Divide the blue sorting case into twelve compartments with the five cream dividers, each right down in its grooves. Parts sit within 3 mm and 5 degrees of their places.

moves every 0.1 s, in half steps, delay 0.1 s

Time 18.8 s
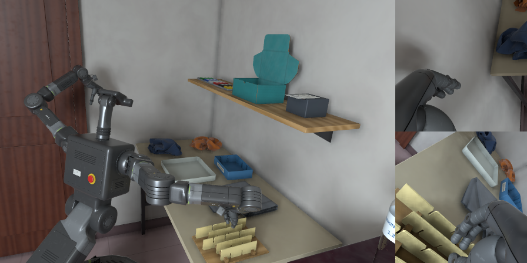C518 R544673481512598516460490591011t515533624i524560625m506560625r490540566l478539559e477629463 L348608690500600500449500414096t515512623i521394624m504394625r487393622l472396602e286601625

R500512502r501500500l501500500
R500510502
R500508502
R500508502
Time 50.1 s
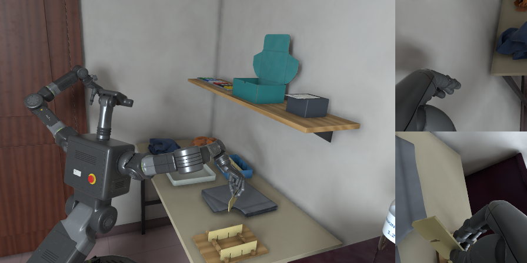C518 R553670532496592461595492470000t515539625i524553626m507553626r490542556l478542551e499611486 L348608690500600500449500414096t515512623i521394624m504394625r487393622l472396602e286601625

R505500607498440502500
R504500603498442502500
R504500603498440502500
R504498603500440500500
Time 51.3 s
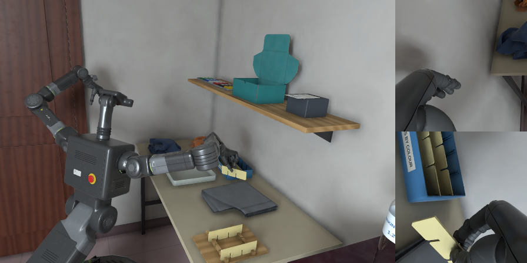C518 R557670599540590481552495585000t515539625i524553626m507553626r490542556l478542551e516617508 L348608691500600500449500414096t515512623i521394624m504394625r487393622l472396602e286601625

R508498614500440498500
R509498618501440496500
R511496620501442496500
R511496622500446498500
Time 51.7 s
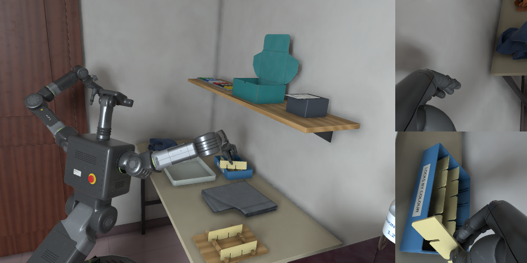C518 R559671624545589498511497599000t515539625i524553626m507553626r490542556l478542551e517610525 L348608691500600500449500414096t515512623i521394624m504394625r487393622l472396602e286601625

R511498620502452498500
R512500615502458498500
R510506596502466498500
R505516568502476498500
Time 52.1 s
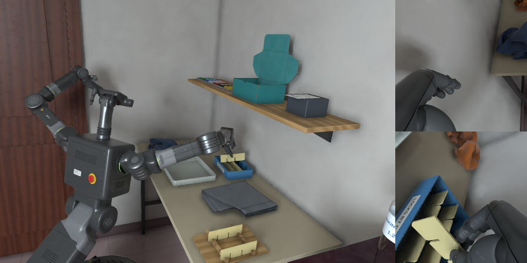C518 R562671650544589513477497597000t515539625i524553626m507553626r490542556l478542551e520616546 L348609691500600500449500414096t515512623i521394624m504394625r487393622l472396602e286601625

R502516539502488498500
R501506515
hold
hold
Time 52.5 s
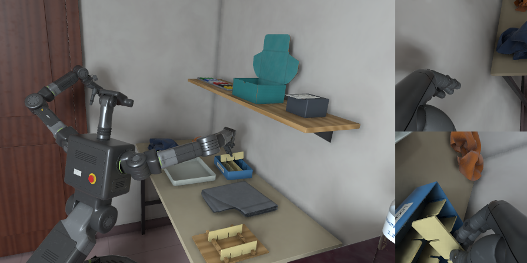C518 R562674658543589517470496595000t515539625i524553626m507553626r490542556l478542551e520622556 L348609691500600500449500414096t515512623i521394624m504394625r487393622l472396602e286601625

hold
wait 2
R499498496
hold
hold
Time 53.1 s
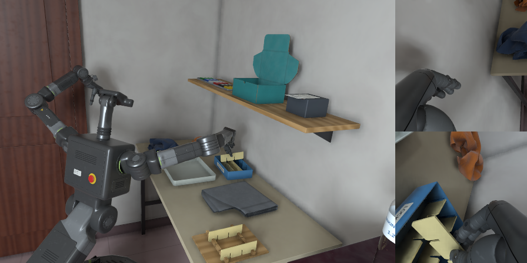C518 R562674657543588517470496595000t515539625i524553626m507553626r490542556l478542551e520622556 L348609691500600500449500414096t515512623i521394624m504394625r487393622l472396602e286601625

hold
R498492498
R498488498500498500500
R500492498499496506500
R500498498498492510500
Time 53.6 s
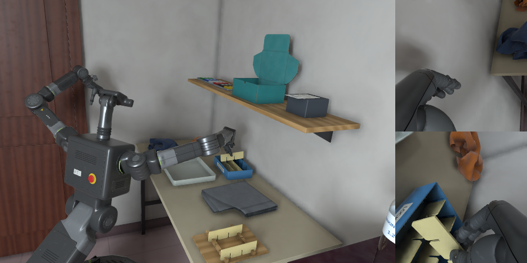C518 R562673657543588517469496595000t515539625i524553626m507553626r490542556l478542551e520622556 L348609691500600500449500414096t515512623i521394624m504394625r487393622l472396602e286601625

hold
R500498498
hold
hold
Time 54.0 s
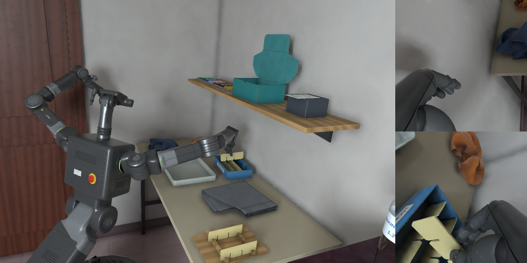C518 R562673657539590518466496594000t515539625i524553626m507553626r490542556l478542551e521624557 L348609691500600500449500414096t515512623i521394624m504394625r487393622l472396602e286601625

hold
R498502498502500502500
R498508498
R498510498
R498510500500500498500
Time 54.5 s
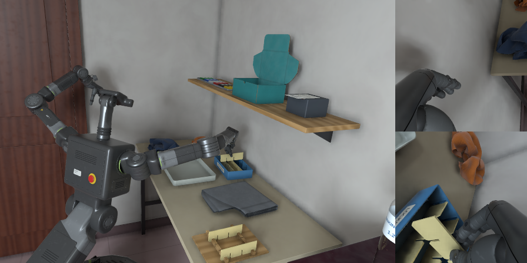C518 R562675657538591519466495594000t515539625i524553626m507553626r490542556l478542551e521625557 L348609691500600500449500414096t515512623i521394624m504394625r487393622l472396602e286601625

R496508497
R495508497500500500500
R500508498499500506500
R506510499498500512500
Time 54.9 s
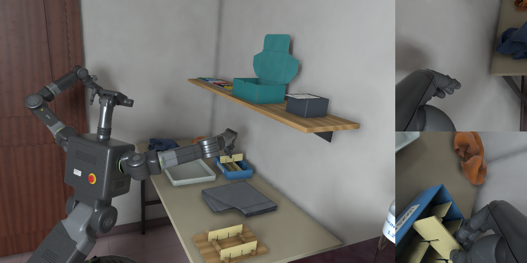C518 R561677657538591518466495594000t515539625i524553626m507553626r490542556l478542551e521625556 L348609691500600500449500414096t515512623i521394624m504394625r487393622l472396602e286601625

R504508501498500510500
hold
hold
hold
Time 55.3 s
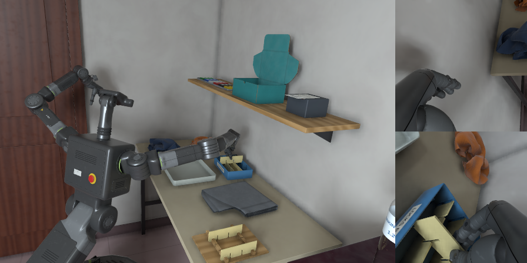C518 R562679658533593517466494594000t515539625i524553626m507553626r490542556l478542551e521628559 L348609691500600500449500414096t515512623i521394624m504394625r487393622l472396602e286601625

hold
R500516498t502512496i498493497m499493497
R502534498t502515495i498491497m499492496
R500540498t502516494
